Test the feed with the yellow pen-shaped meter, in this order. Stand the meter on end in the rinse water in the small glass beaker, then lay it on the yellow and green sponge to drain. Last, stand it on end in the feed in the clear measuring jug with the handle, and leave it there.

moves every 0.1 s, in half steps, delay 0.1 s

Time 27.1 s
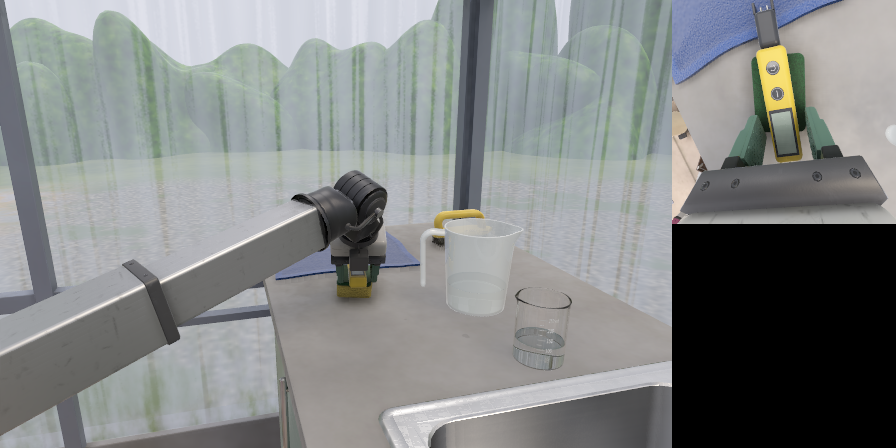C516 R508585462500587550600500500050e489549422

R500492498502500500540
R499482496504500499540
R500468490508500500514
R499452484512500500500
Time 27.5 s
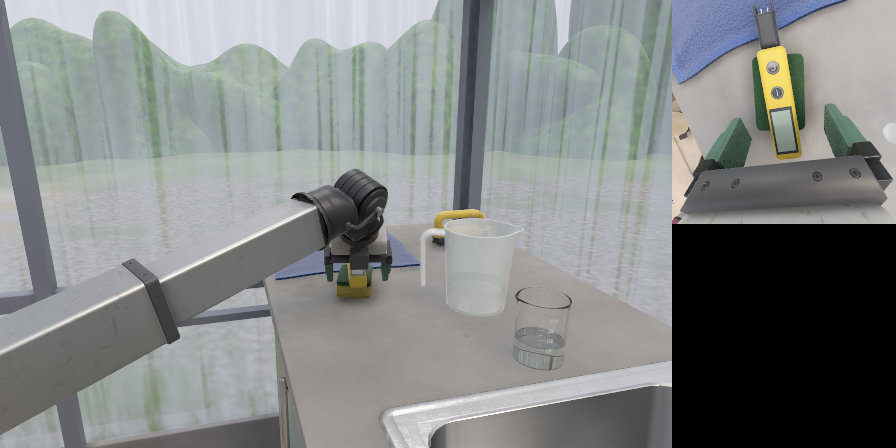C516 R508583461500586551600500500090e488547421

R499450482512500500500
R499462485508500500500
R500478492504500501500
R500488498502500500500
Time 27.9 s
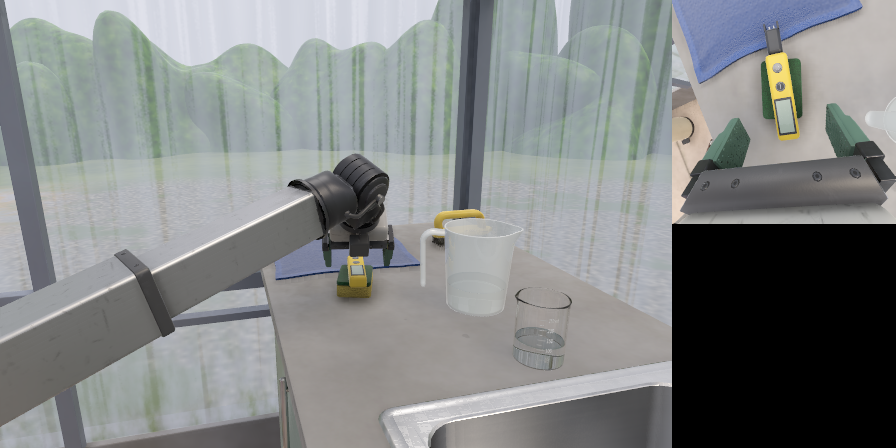C516 R508574458500582558600500500094e488542415

R500494500502500500500
hold
hold
hold
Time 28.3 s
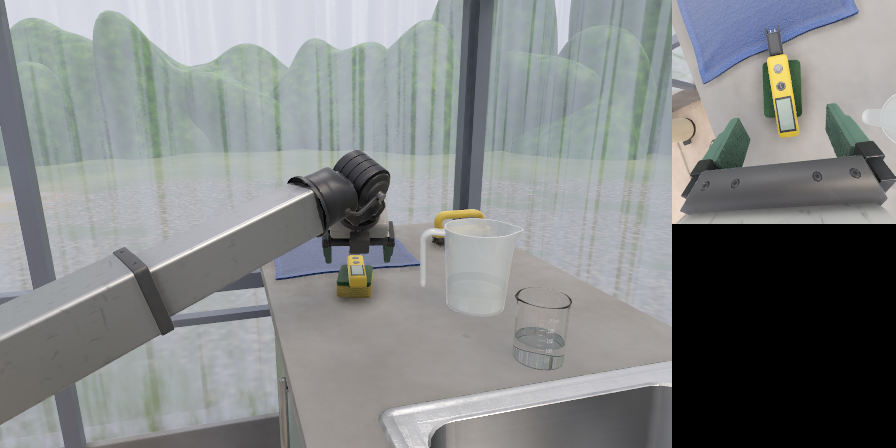C516 R508573457500581559600500500094e488541414

R500510502504500499472
R500526502510500500500
R500544502518500499500
R500552502522500500500
